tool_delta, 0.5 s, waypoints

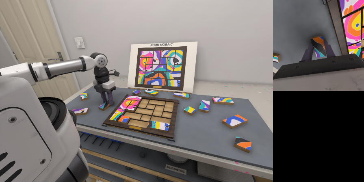R -188 355 570, 0 100 -1, 84 -1 -55, 38. Base. Camera 389, -4 47 88, 100 9 0

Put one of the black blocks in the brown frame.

R495545464500500537490 B500500500
